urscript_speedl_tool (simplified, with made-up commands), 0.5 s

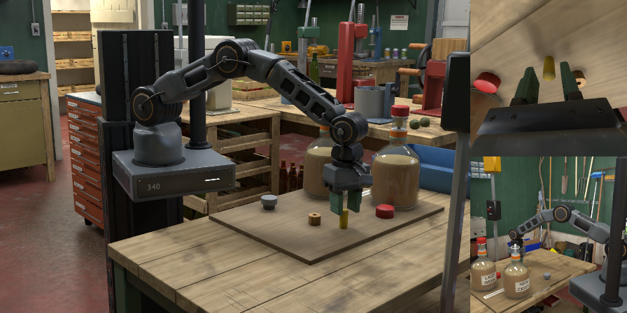R 259 432 1208, 0 100 0, -92 1 -39, 36. Camera 497, 0 25 97, 100 0 0

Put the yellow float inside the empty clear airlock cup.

speedl(in_tool([0.000, 0.001, 0.008, 0.00, 0.00, 0.00]), a=5)
rq_move(254)
